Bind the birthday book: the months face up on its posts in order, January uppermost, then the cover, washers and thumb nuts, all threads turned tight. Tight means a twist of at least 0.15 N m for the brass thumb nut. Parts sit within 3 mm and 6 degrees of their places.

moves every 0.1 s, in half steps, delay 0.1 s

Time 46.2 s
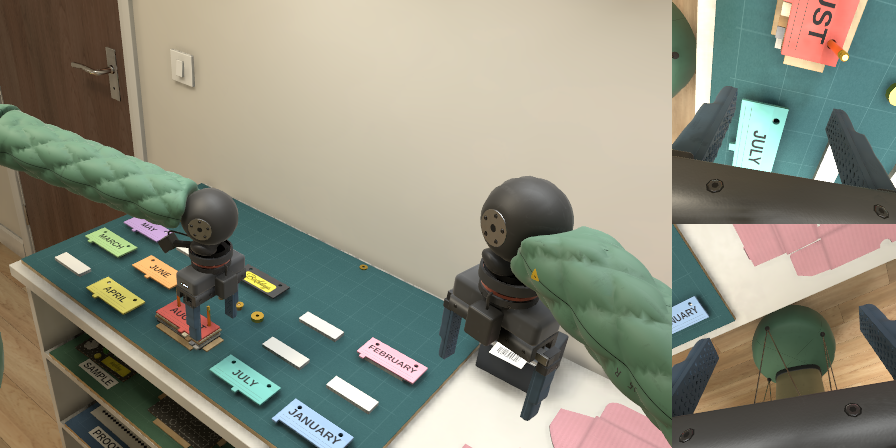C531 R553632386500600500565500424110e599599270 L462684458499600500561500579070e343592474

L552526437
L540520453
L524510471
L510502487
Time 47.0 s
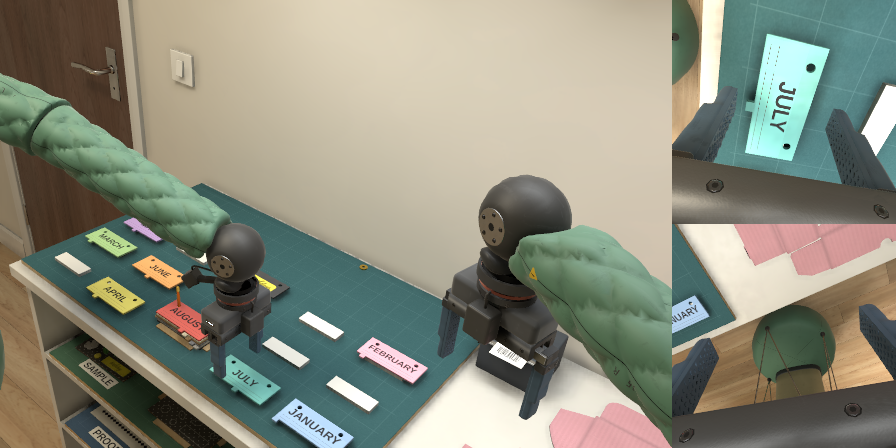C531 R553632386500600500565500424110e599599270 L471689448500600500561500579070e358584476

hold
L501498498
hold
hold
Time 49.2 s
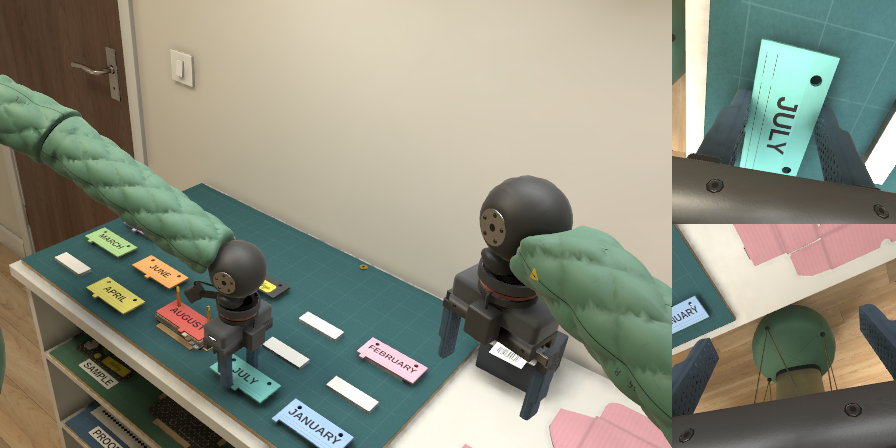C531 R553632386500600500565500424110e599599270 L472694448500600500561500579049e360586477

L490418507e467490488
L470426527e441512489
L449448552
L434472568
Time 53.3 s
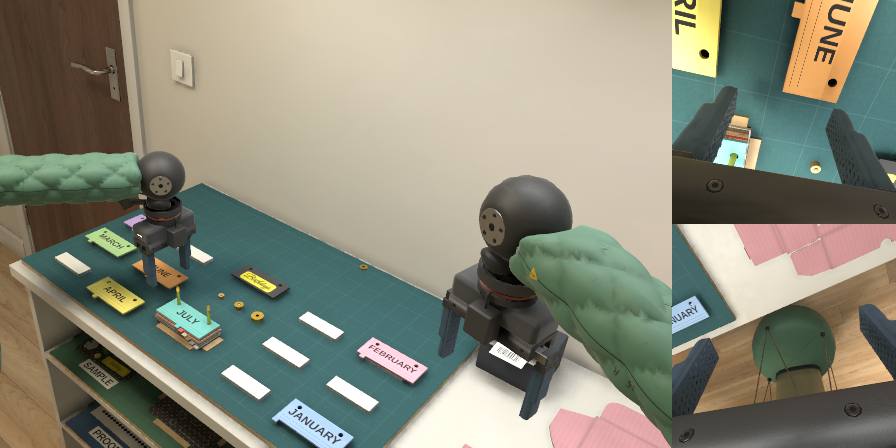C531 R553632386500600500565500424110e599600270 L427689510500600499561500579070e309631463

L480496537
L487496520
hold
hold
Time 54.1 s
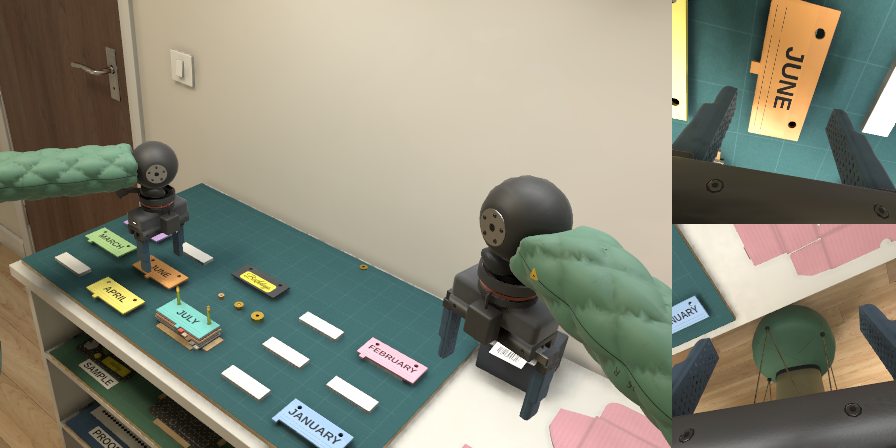C531 R553632385500600500565500424110e599599270 L423690518500600500561500579070e309632463

L498538496
L500530497
L500516497
hold
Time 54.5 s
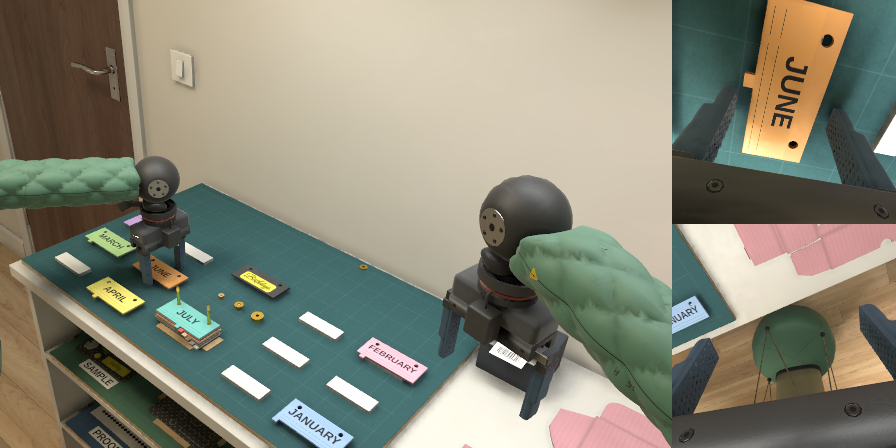C531 R553632386500600500565500424110e599599270 L423697518500600500561500579070e309631463

L497496498
hold
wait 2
L498496496
hold
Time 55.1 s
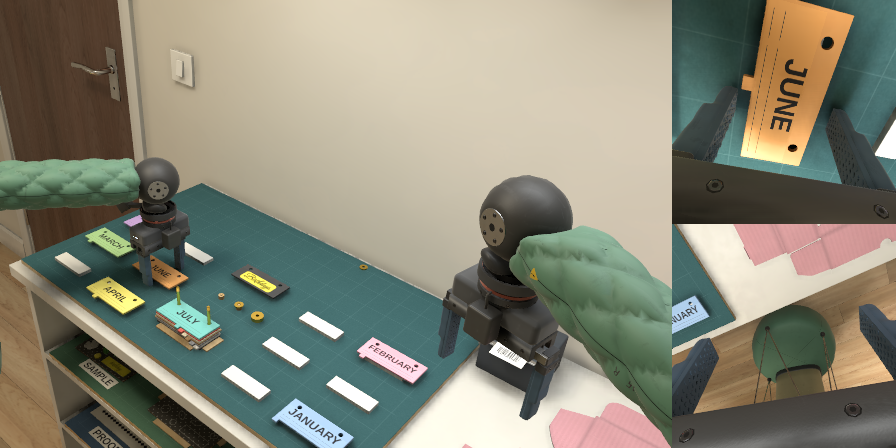C531 R553632386500600500565500424110e599599270 L423697518500600500561500579070e309632463

L498494496
hold
hold
hold
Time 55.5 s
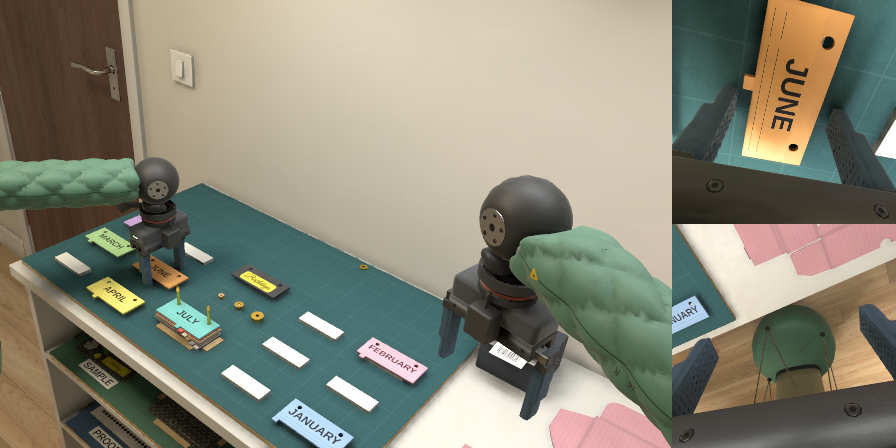C531 R553632386500600500565500424110e599599270 L423697518500600500561500579070e309632463

L498496496500500500476
hold
hold
L500496497
hold
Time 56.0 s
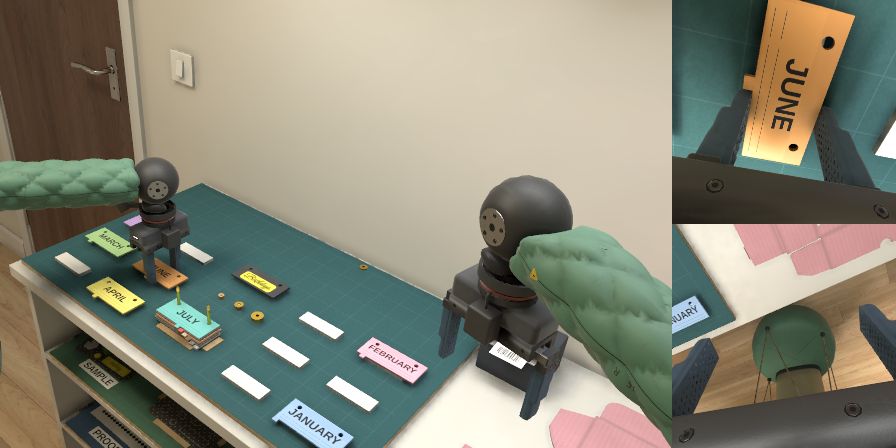C531 R553632386500600500565500424110e599599270 L423697517500600500561500579049e309632463

hold
L498496496500500500495
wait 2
L500480497
L500460497
L502432491
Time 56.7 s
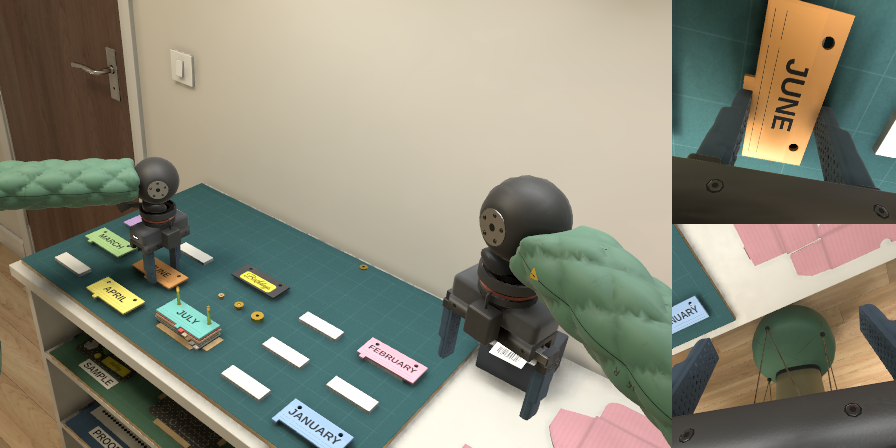C531 R553632386500600500565500424110e599599270 L423695517500600500561500579049e309632463

L506414482
L521424456e514466511
L535448429e519458512
L546476415e524456515
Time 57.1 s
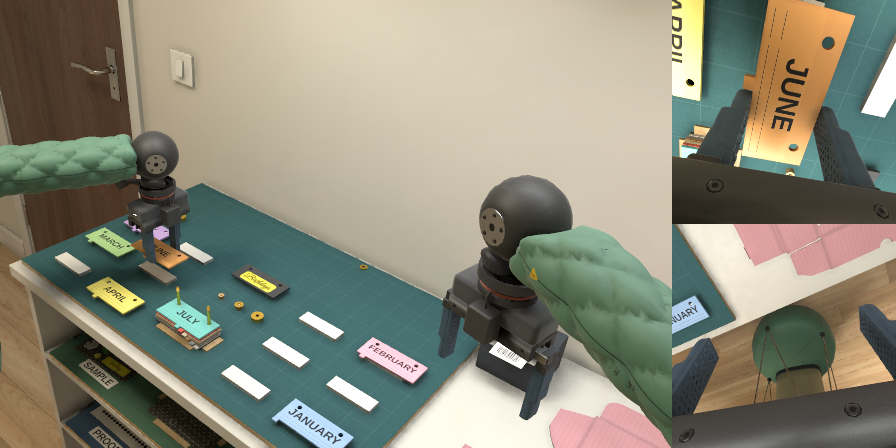C531 R553632385500600500565500424110e599600270 L428680509500600500561500579049e310629463

L551492408e528448516
L551504405
L549500407
L547500410
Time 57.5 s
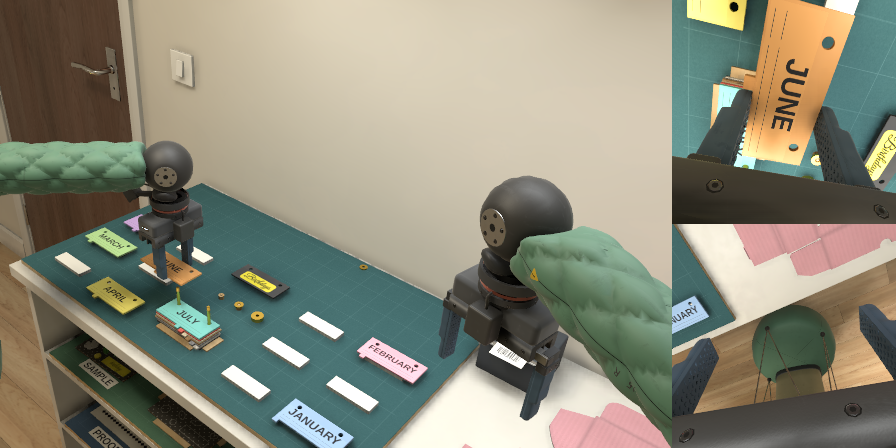C531 R553632386500600500565500424110e599600270 L437679493500600500561500579049e315620466

L543500420
L531500438
L520500460e530472513
L509498482e518486509
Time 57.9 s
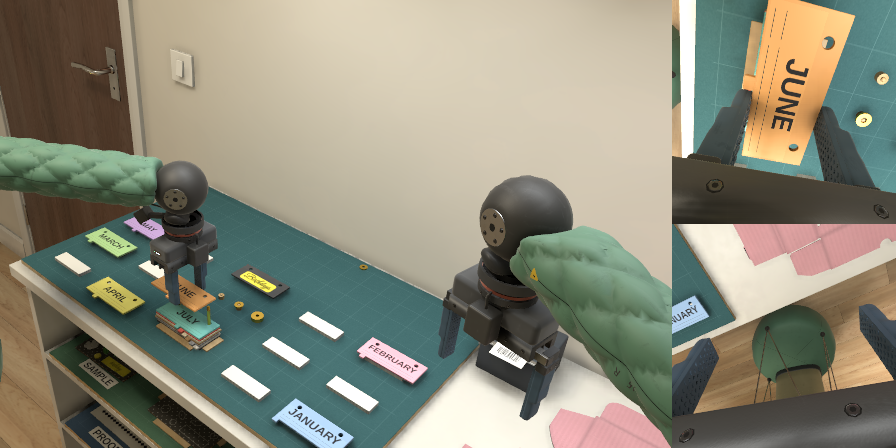C531 R553632385500600500565500424110e599599270 L445680478500600500561500579049e320611468

hold
hold
hold
L500502497
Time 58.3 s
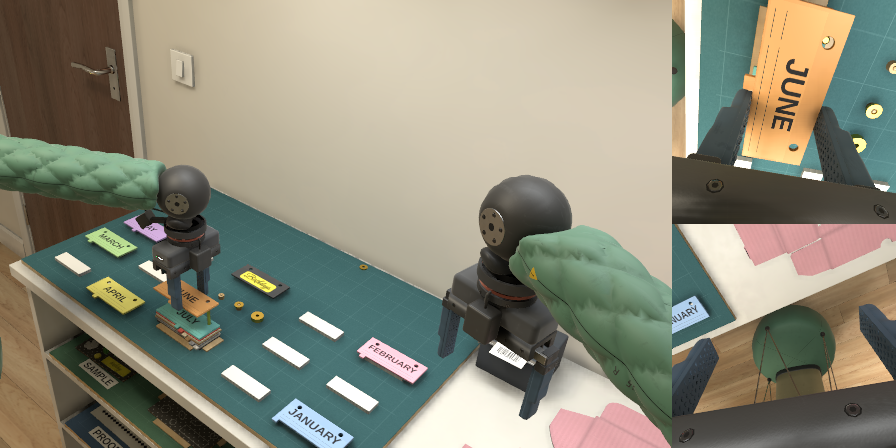C531 R553632386500600500565500424110e599599270 L446680477500600500561500579049e320611468

L500510497
L500516497
L498520499
L498532499
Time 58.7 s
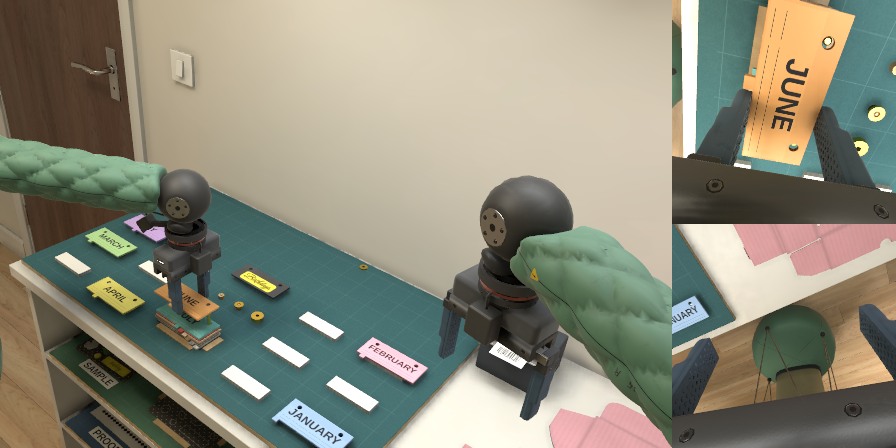C531 R553632385500600500565500424110e599599270 L446684477500600500561500579049e321612469

L498540496
L500532497
L500520497
hold
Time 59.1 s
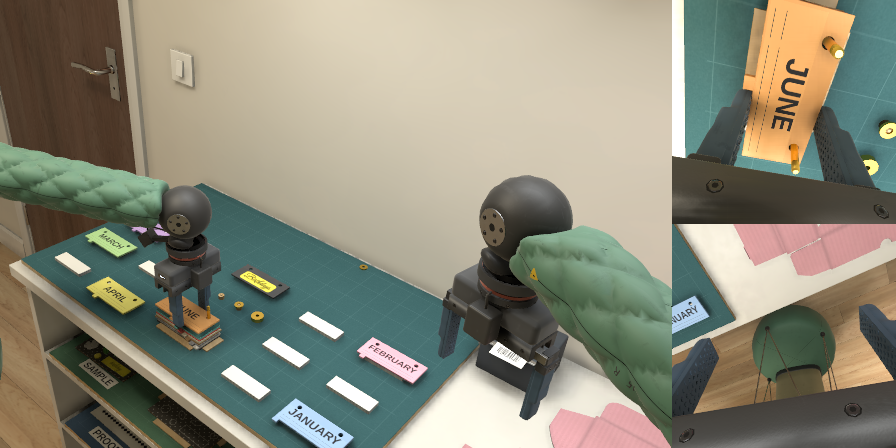C531 R553632386500600500565500424110e599599270 L446691477500600500561500579049e322612469

hold
hold
L500496497500500500521
hold
hold
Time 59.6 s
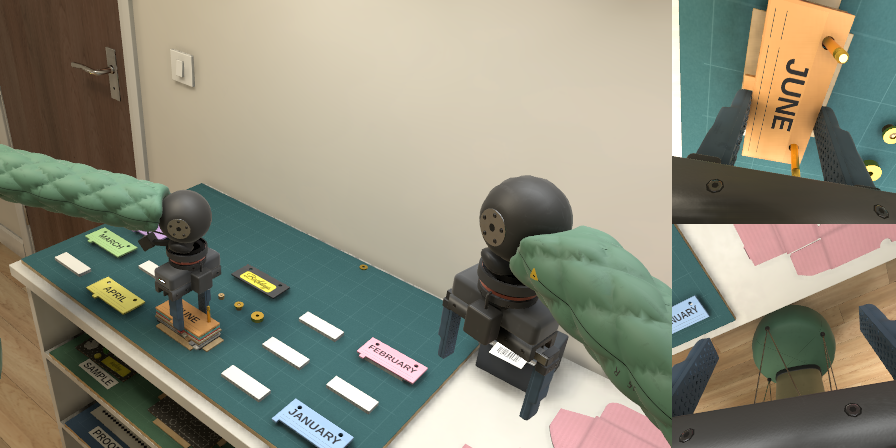C531 R553632386500600500565500424110e599599270 L446692477500600500561500579055e322612469

hold
L498494499
L497480500
L494466508
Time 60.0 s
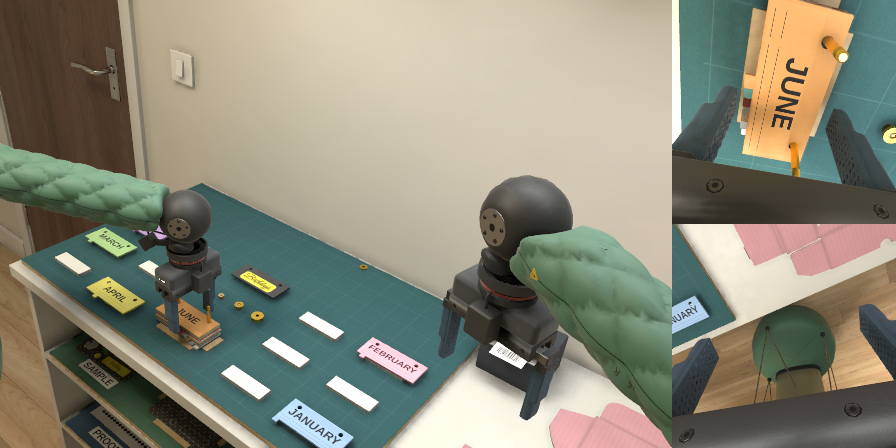C531 R553632386500600500565500424110e599599270 L446691477500600500561500579070e322612469

L481468536
L464478568
L453490590
L449498595
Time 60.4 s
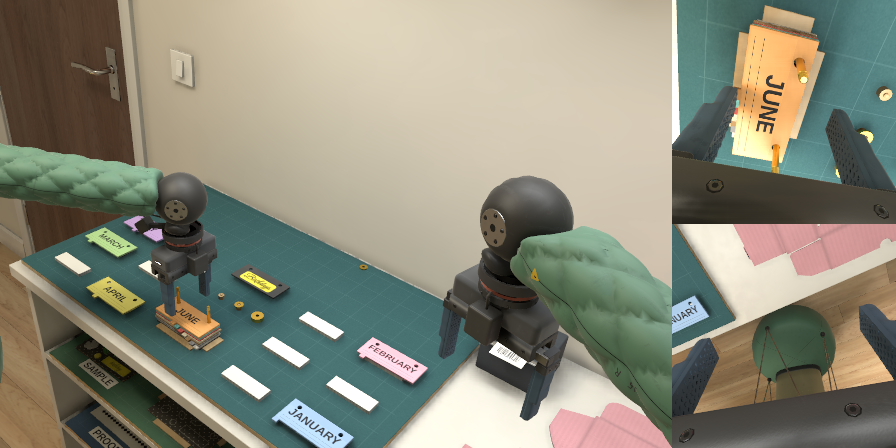C531 R553632385500600500565500424110e599599270 L441686487500600499561500579070e316619467

L450500597
L451498596e492522497
L452500594
L449502595
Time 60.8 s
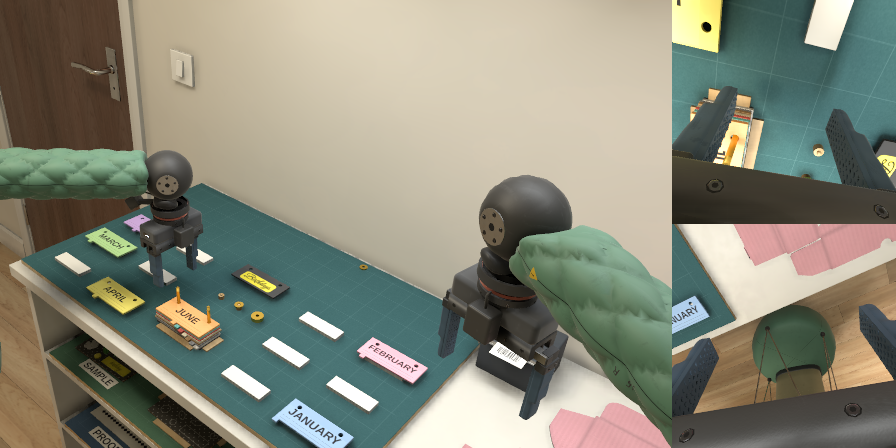C531 R553632385500600500565500424110e599600270 L429687510500600499561501579070e311627464

L450498597
L451498596
L451500596
L451500596
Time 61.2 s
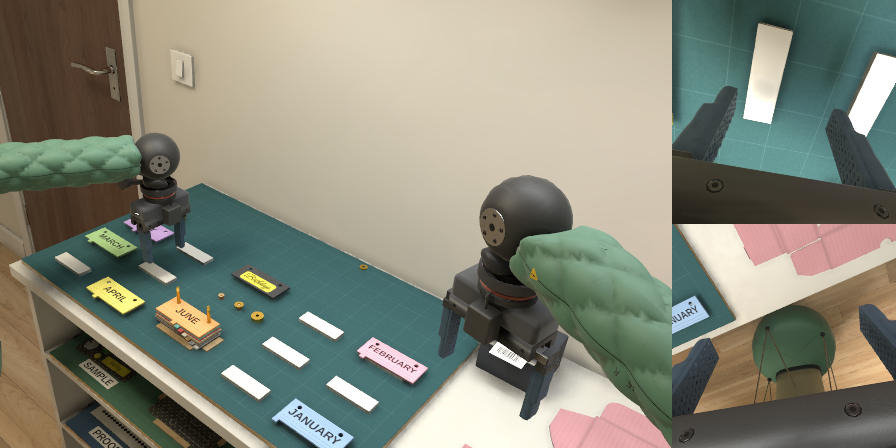C531 R553632386500600500565500424110e599600270 L420688529500600499561501579070e311627464

L451498596
L451498596e533460520
L453498592e537460520
L457500580e538454519
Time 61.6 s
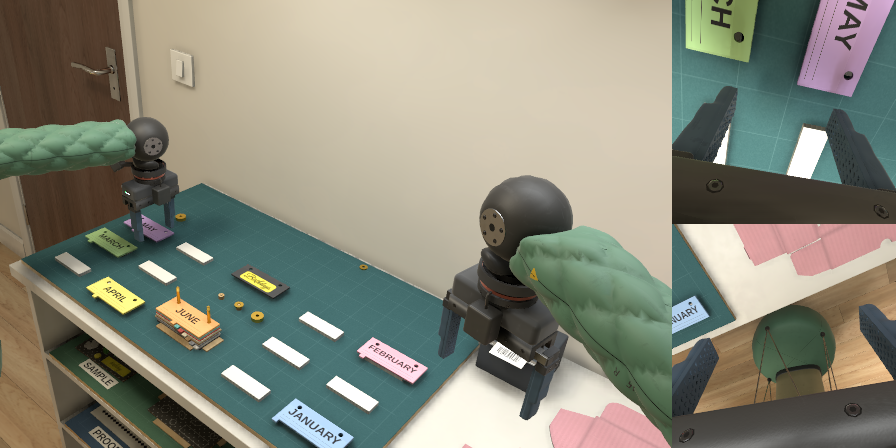C531 R553632386500600500565500424110e599599270 L410688549500600499561501579070e315622467

L467498560e537460518
L481494536
L490496513
L498494503
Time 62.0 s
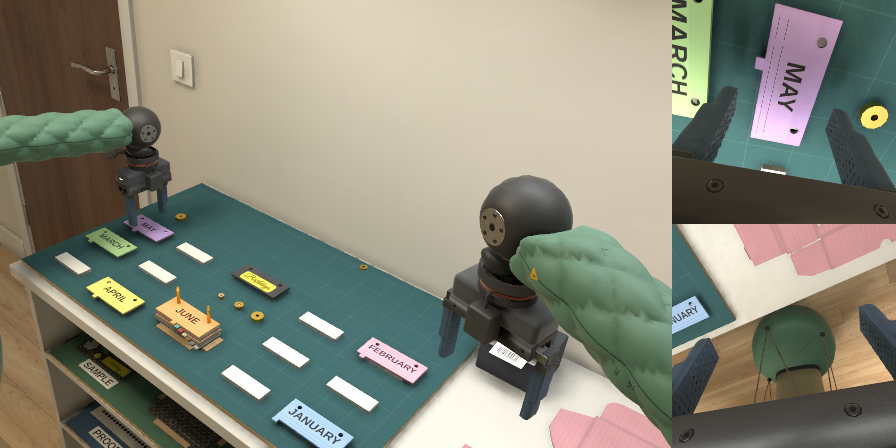C531 R553632386500600500565500424110e599600270 L404689561500600499561501579070e318618468

hold
hold
L498514496
L498530496
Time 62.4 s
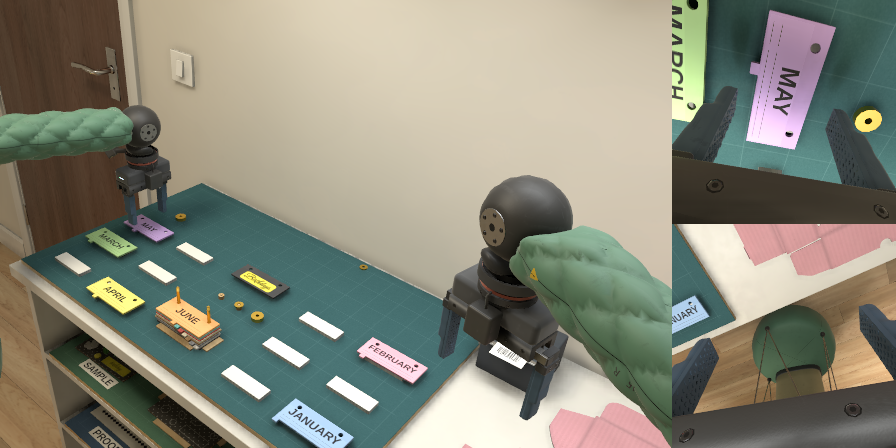C531 R553632385500600500565500424110e599600270 L404689561500600500561500579070e319618468

L500536497
L501530496
L501516496
hold
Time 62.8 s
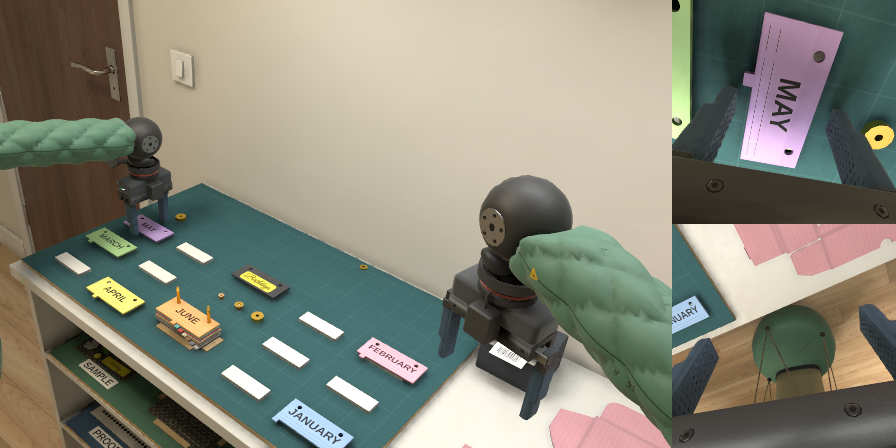C531 R553632386500600500565500424110e599600270 L404697561500600500561501579070e320618469

L498494496
hold
hold
hold
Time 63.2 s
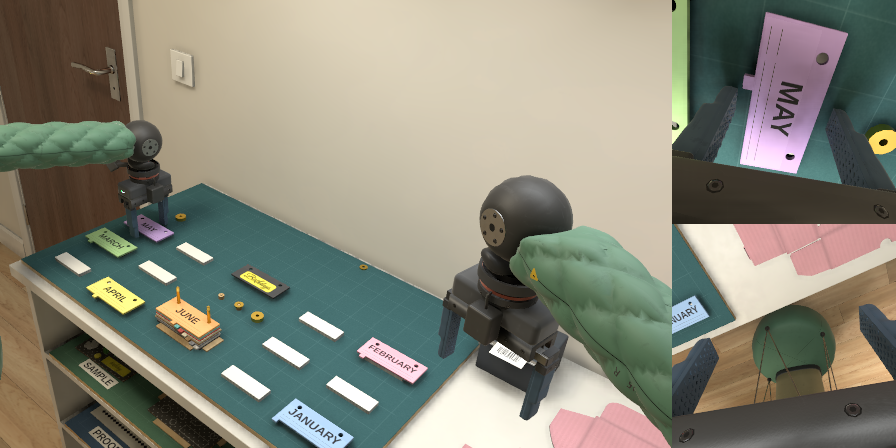C531 R553632386500600500565500424110e599600270 L404697561500600500561500579070e320618469

L500496497500500500476
hold
hold
L498494496
hold
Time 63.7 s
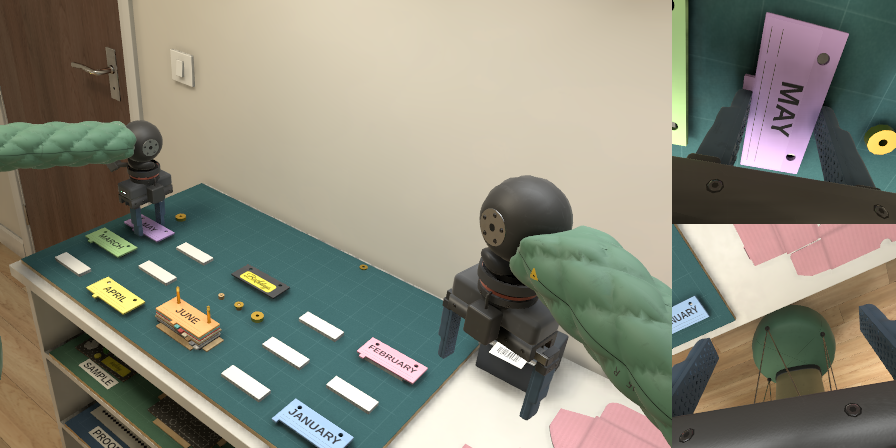C531 R553632386500600500565500424110e599600270 L404697561500600500561500579049e320618469

L498494496500500500495
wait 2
L500476497
L499454494
L504424485
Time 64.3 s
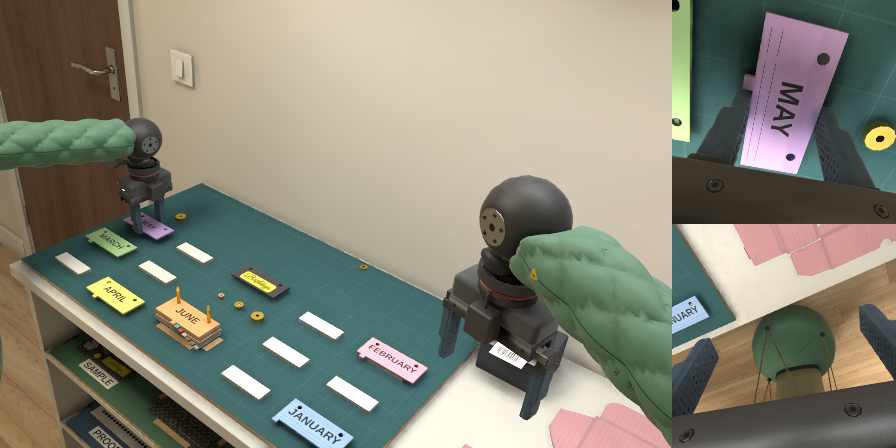C531 R553632386500600500565500424110e599600270 L405691561500600499561500579049e319618469

L510406470
L526422442
L539456412
L545484396500500500500
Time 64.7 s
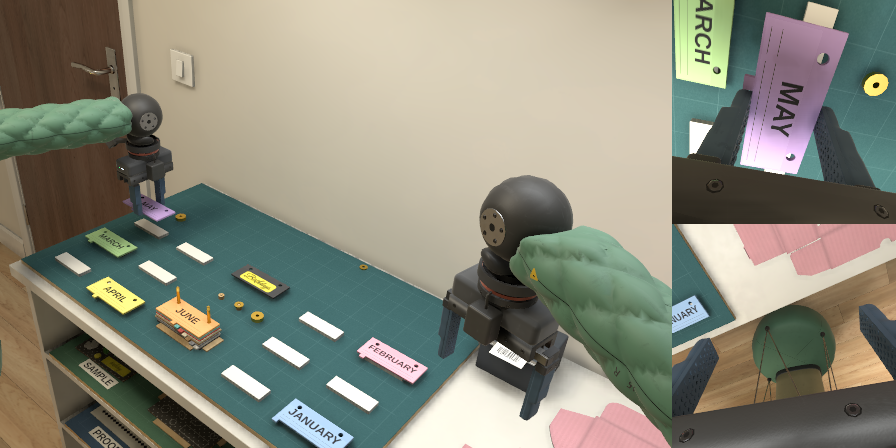C531 R553632385500600500565500424110e599600270 L410679550500600500561500579049e314620466

L549496392
L550502390
L550500390
L550500390
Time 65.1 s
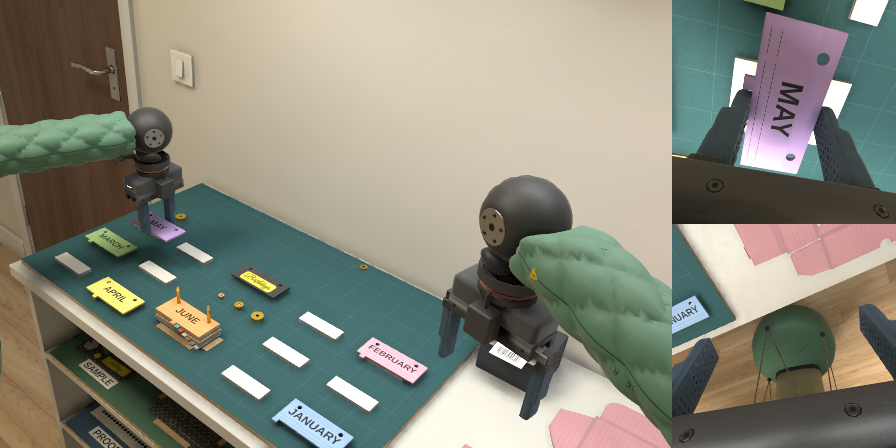C531 R553632386500600500565500424110e599600270 L420679528500600501561500579049e311627464

L550500390e506488505
L550502390e516480509
L549502392
L550500390
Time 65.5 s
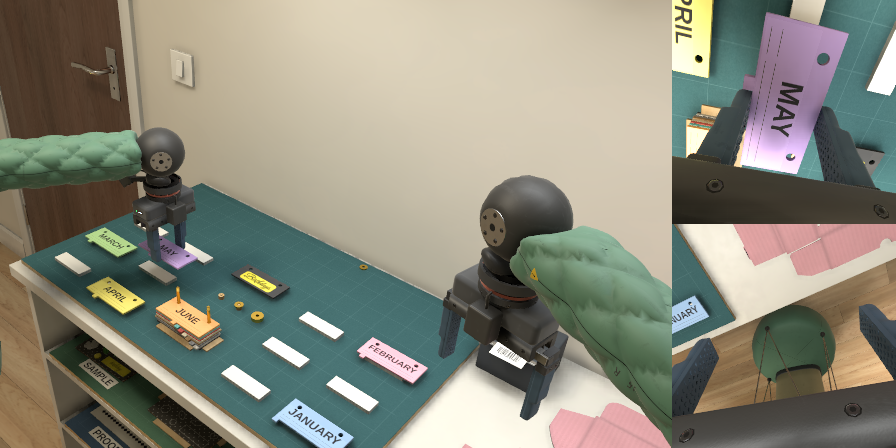C531 R553632385500600500565500424110e599599270 L431679506500600501561500579049e311626464

L549500392
L548500396
L545500404
L532500427e536450515
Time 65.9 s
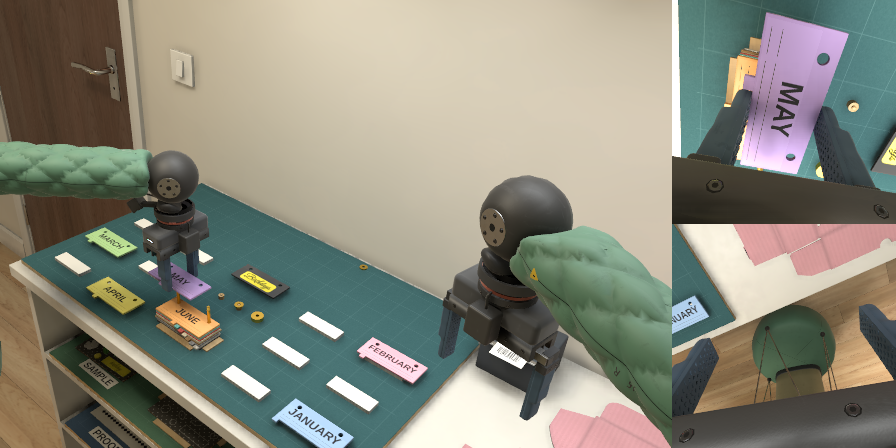C531 R553632385500600500565500424110e599599270 L441680485500600501561500579049e316617466

L522498451e529464512
L508498476e521482508
L502498491
L500498497
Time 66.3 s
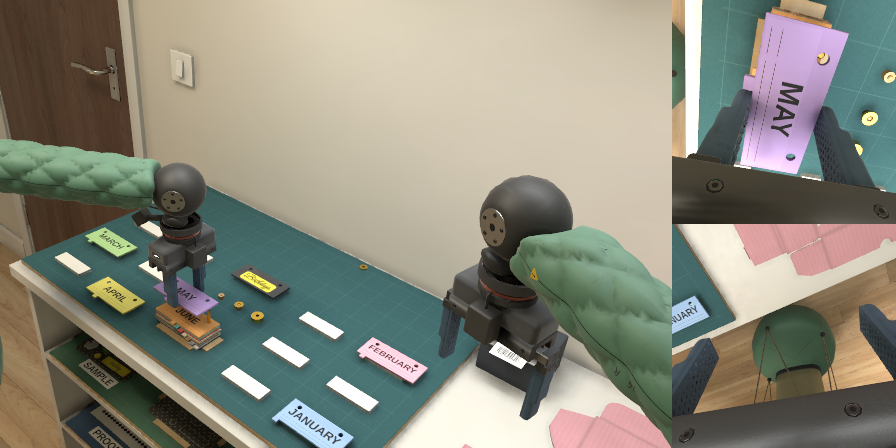C531 R553632386500600500565500424110e599599270 L444680478500600500561500579049e318614467

hold
hold
hold
L500502497
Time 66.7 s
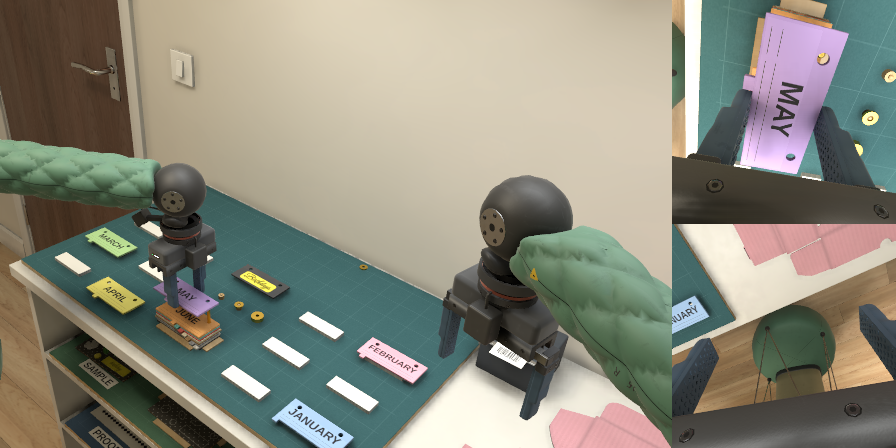C531 R553632385500600500565500424110e599599270 L444680478500600500561500579049e318614467

L500510497
L498514499
L498518499
L498528496
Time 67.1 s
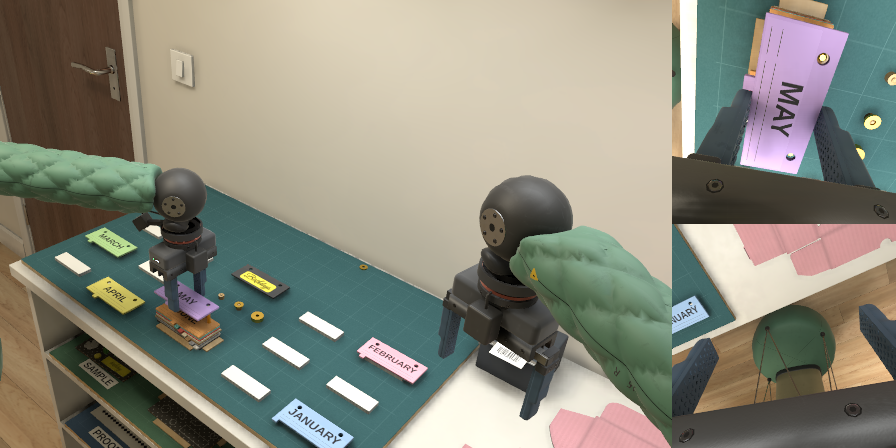C531 R553632386500600500565500424110e599599270 L444684479500600500561500579049e319614468

L498534496
L500530497
L500518497
hold
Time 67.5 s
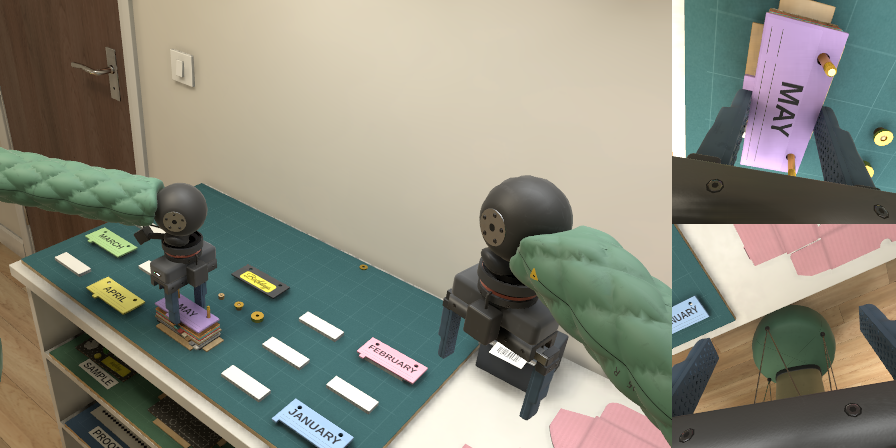C531 R553632386500600500565500424110e599599270 L444690478500600500561500579049e319615468

hold
hold
L500496497500500500521
hold
hold
